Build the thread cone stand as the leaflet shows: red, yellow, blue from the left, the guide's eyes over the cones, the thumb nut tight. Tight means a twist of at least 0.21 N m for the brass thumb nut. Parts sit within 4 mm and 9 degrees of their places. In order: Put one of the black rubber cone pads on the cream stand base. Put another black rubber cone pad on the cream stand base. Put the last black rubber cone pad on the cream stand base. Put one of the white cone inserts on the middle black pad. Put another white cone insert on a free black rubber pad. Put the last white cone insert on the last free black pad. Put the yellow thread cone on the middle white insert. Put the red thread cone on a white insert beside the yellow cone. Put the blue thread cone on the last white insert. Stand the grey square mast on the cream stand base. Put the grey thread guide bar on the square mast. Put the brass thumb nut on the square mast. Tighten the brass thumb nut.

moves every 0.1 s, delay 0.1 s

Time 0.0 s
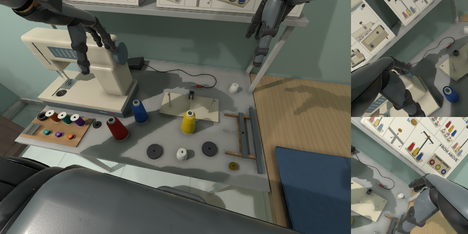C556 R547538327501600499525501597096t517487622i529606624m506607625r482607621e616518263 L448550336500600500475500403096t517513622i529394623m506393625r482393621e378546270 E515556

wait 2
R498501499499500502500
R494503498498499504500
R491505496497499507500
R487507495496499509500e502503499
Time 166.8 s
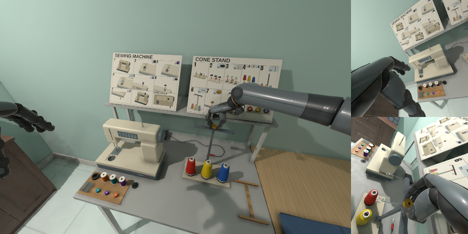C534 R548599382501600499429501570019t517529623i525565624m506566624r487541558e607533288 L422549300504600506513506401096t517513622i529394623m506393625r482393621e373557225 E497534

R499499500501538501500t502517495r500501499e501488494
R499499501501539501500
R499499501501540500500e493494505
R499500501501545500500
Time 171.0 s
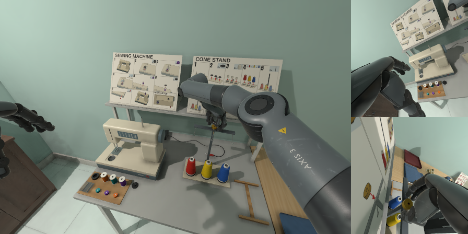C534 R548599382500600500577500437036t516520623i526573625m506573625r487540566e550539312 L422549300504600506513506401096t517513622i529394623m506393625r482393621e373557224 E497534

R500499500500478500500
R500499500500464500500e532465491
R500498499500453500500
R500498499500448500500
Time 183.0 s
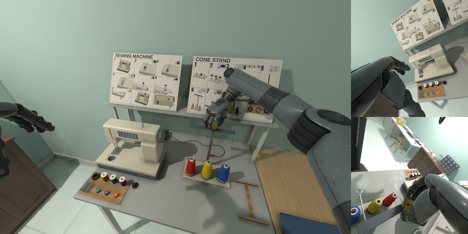C534 R548599382499600500407499464036t516521623i526573625m506573624r487541566e582547308 L422549300504600506513506401096t517513622i529394623m506393625r482393621e373557225 E497534

hold
R500501501
hold
hold
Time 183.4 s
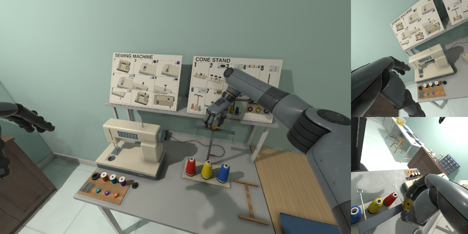C534 R548599382500600500407500464036t516521623i526573625m506573624r487541566e581547308 L422549300504600506513506401096t517513622i529394623m506393625r482393621e373557224 E497534

hold
Rt501505500i499495500m500495500
Rt501511500i499489500m500490500
Ri499489500m500489500
Rt500504500i500498500m500499500
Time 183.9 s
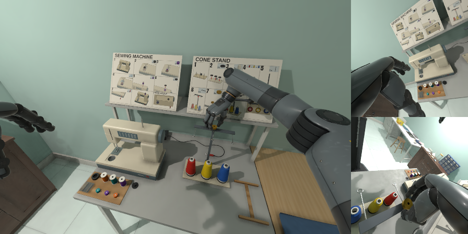C534 R548599382500600500407500464023t517527623i525566625m506566624r487541566e581547308 L422549300504600506513506401096t517513622i529394623m506393625r482393621e373557224 E497534

Rt501510497i500497498m500499499r500500498
Rt502518494i500493497m500496497r500500497
R500500500500508500500i499491497m500493497
R500500500500523499500t502516495i499489497m500491497r500500497e532494484
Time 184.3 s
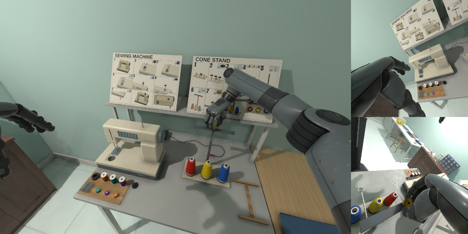C534 R548599382500600500404500473019t517530623i525567624m506566624r487541564e583547307 L422549300504600506513506401096t517513622i529394623m506393625r482393621e373557224 E497534

R501500499501538499500r500500497
R501499498501548500500t502514496m500493498e550484467
R501500498501550501500t502516495m500493497r500500497
R499500499501548501500
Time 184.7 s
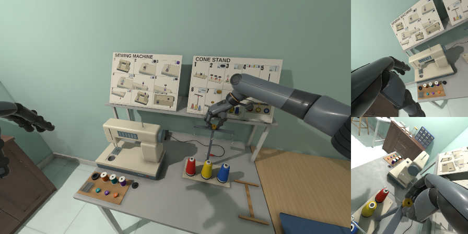C534 R548599382501600500405501531019t517530623i525566624m506565624r487541560e602541295 L422549300504600506513506401096t517513622i529394623m506393625r482393621e372557225 E497534

R498500500501545500500r500501497e518475477
R499500501501542500500m500493498
R499500500501539501500
R499500500501538501500r500501499e501485493
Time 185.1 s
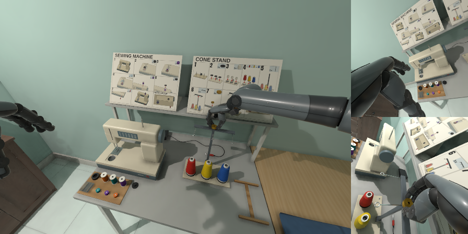C534 R548599382501600499441501581019t517530623i525566624m506565624r487542558e608532287 L422549300504600506513506401096t517513622i529394623m506393625r482393621e373557225 E497534

R500500501501538500500
R500499501501539500500e495493503
R499500501501542500500
R498500501501547500500
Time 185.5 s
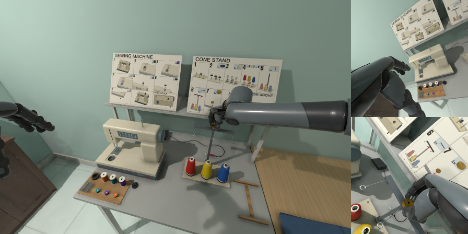C534 R548600382500600499504501600019t516530623i525566624m506565624r486542557e605529288 L422549300504600506513506401096t517513622i529394623m506393625r482393621e373557225 E497534

R498499502501552500500e475498522
R499499502501554500500
R499499502500555500500e461499528
R499499501500555500500
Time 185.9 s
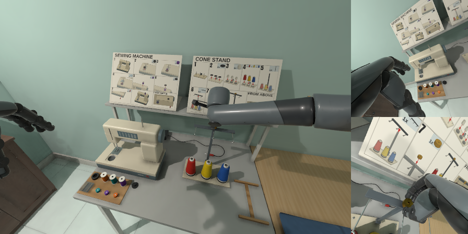C534 R548599382499600500567500574019t516530623i525566624m506565624r486542557e593528298 L422549300504600506513506401096t517513622i529394623m506393625r482393621e373557225 E497534

R499499501500555499500
R499499500499555499500e452511524
R499499500499555500500
R500500499499554500500e449514517
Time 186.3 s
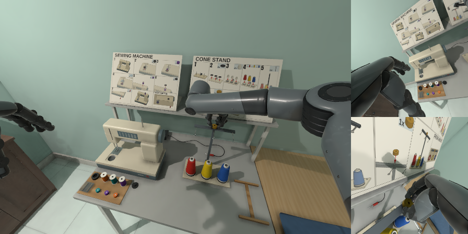C534 R548599383500600501600500502019t516530623i525566624m506565624r486542557e574533308 L422549300504600506513506401096t517513622i529394623m506393625r482393621e373557224 E497534

R500500498499551500500e445509512
R499500498500544500500e448509507
R498499499500534500500
R499499500500519500500
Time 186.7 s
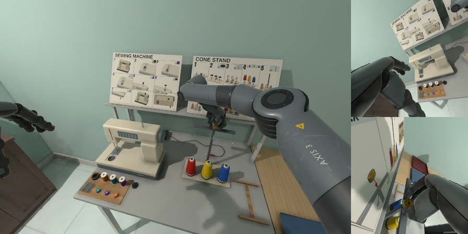C534 R548600383500600500579500438019t516530623i525566624m506565624r486542557e553539312 L422549300504600506513506401096t517513622i529394623m506393625r482393621e373557224 E497534

hold
Rt503513496i499491498
Rt503511497i499493498m500495498
hold
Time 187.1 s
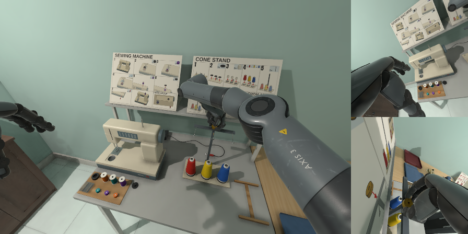C534 R548600383501600500578500437020t517529623i525566624m506565624r486542557e551541312 L422549300504600506513506401096t517513622i529394623m506393625r482393621e373557225 E497534

hold
R500499500
R500499499
hold
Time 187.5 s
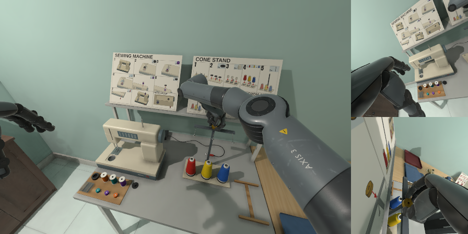C534 R548600383501600500578500437020t517529623i525566624m506565624r486542557e551541312 L422549300504600506513506401096t517513622i529394623m506393625r482393621e373557224 E497534

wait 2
Rt501511497
Rt501505499i500497499m500498499
R500498500t500499500i500501500m500501500
hold
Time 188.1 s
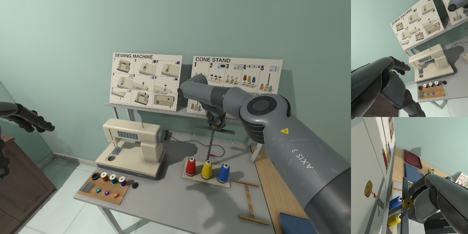C534 R548599383500600500578500437022t517528623i525567624m506566624r486542557e551541312 L422549300504600506513506401096t517513622i529394623m506393625r482393621e373557224 E497534

Rt500499500i500501500m500501500
Rt500498500i500502500m500502500
Rt500497500i500503500m500503500
Rt500494500i501505500m500506500r500499504
Rr500498506
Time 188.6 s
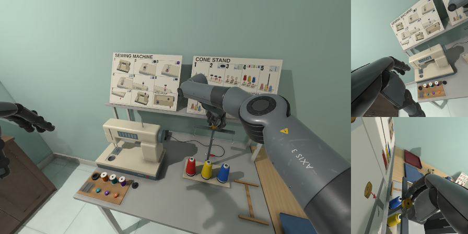C534 R548599383501600500578500437028t517525623i526570625m506569624r486542557e551541312 L422549300504600506513506401096t517513622i529394623m506393625r482393621e373557224 E497534

Rt500496500r500498507
Rr500499505
Rr500500504
hold
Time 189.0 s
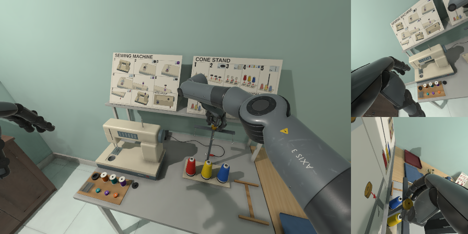C534 R548599383501600500578500437036t517521623i526573625m506573624r487540565e551541312 L422549300504600506513506401096t517513622i529394623m506393625r482393621e373557224 E497534

R499499500500490500500e507485498
R499499500500475500500e518468495
R501498499500462500500
R501498499500452501500
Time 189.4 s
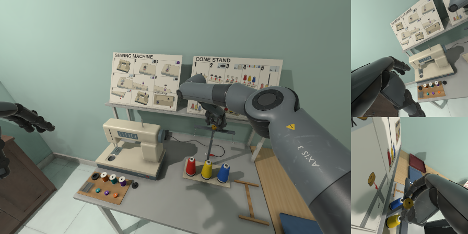C534 R548599383501600500594499466036t517521623i526573625m506573624r487540567e559530310 L422549300504600506513506401096t517513622i529394623m506393625r482393621e373557224 E497534

R500498499500447501500
R500499499500446500500
R500500499500446500500
R499500499500446500500
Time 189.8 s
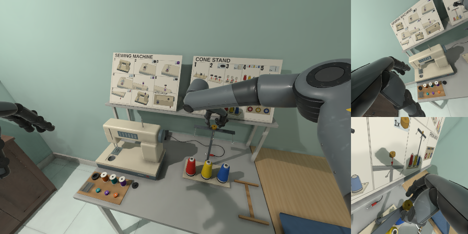C534 R548598383500600500590500543036t517521623i526573625m506573624r487540567e577519302 L422549300504600506513506401096t517513622i529394623m506393625r482393621e373557225 E497534

R500500499500446500500e544493475
R500500499500446500500
R501501499500446501500e539502475
R501501499499446501500
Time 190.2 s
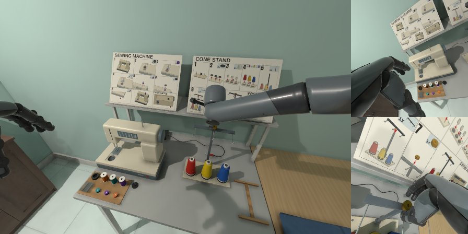C534 R547598382501600500541500591036t517521623i526573625m506573624r487540567e595518292 L422549300504600506513506401096t517513622i529394623m506393625r482393621e373557225 E497534

R502500499500451500500
R502500500500459501500
R501500501499464501500
R501500501499466501500
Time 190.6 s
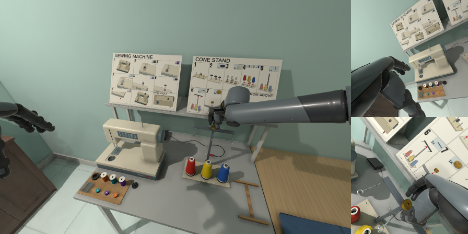C534 R548599381500600499468501595036t517521623i526573624m506573624r487540567e602520287 L422549300504600506513506401096t517513622i529394623m506393625r482393621e372557225 E497534

R500500501500467500500
R500500500500467500500e508526505
R501500500500465500500e508537509
R502501500500460500500e502543515
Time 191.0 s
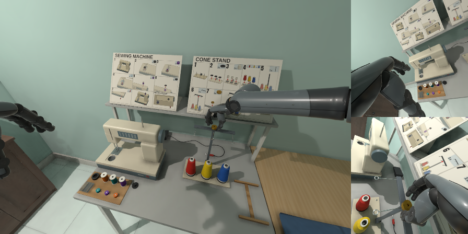C534 R548598381501600500431500573036t517521623i526573625m506573624r487540567e605530289 L422549300504600506513506401096t517513622i529394623m506393625r482393621e373557225 E497534

R501501500499454500500
R501502500499450500500
R500501500499447500500
R499502500499451500500
